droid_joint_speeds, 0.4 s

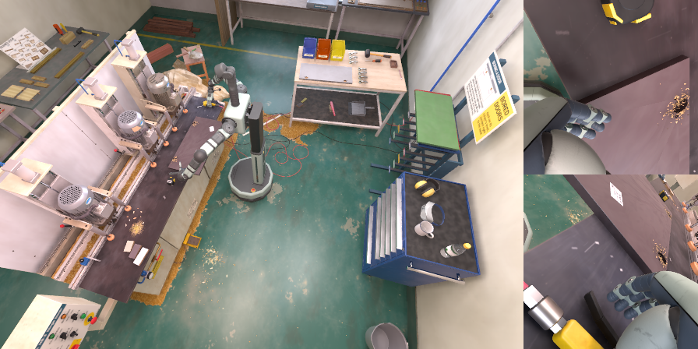R joints 97 45 5 58 -35 -55 -101, 468 -403 35, -1 0 -100, 10 100 0, 70, tips 13 -2 104, 18 81 105, 4 81 105, -10 81 102. L joints 124 69 -8 80 -26 -49 75, 444 423 124, 49 -87 -5, 3 -4 100, 81, tips 13 11 103, 18 -89 104, 3 -90 106, -10 -90 102. Torso joints 823. Base. Camera -461 1303 1803, 12 -48 -87, -98 -21 -2

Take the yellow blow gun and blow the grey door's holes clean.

[-0.21, 0.00, 0.15, -0.15, 0.00, -0.01, -0.01, 0.13, 0.000, 0.000, 0.000, 0.000, 0.000, 0.000, 0.000, 0.000, 0.000, 0.000, 0.000, 0.000, 0.00, 0.00, 0.00, 0.00, 0.00, 0.00, 0.00, 0.00, 0.000, 0.000, 0.000, 0.000, 0.000, 0.000, 0.000, 0.000, 0.000, 0.000, 0.000, 0.000, 0.000, 0.000, 0.000, 0.000]
